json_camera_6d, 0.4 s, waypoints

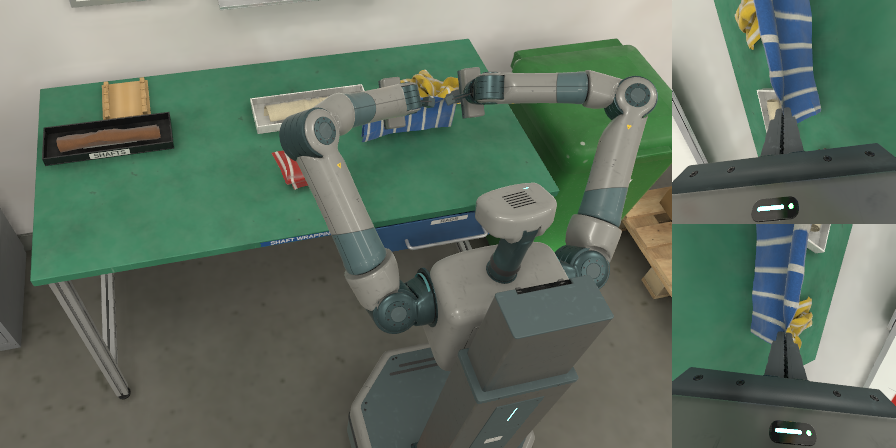R 336 -367 1812, -20 -10 97, -14 -98 -13, 2. L 120 -330 1771, -19 -10 98, 14 98 12, 2. Base. Camera 2195, 5 -60 -80
{"right": {"position": [0.336, -0.367, 1.812], "rotation": [-0.970, 0.162, -0.179, -0.139, -0.981, -0.133], "gripper": 0.002}, "left": {"position": [0.120, -0.330, 1.771], "rotation": [0.971, -0.161, 0.177, 0.140, 0.982, 0.124], "gripper": 0.002}, "base": [0.000, 0.000, 0.000]}

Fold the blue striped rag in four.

{"right": {"position": [0.337, -0.317, 1.820], "rotation": [-0.969, 0.165, -0.182, -0.137, -0.978, -0.157], "gripper": 0.000}, "left": {"position": [0.122, -0.280, 1.779], "rotation": [0.971, -0.160, 0.179, 0.133, 0.979, 0.152], "gripper": 0.000}, "base": [0.000, 0.000, 0.000]}
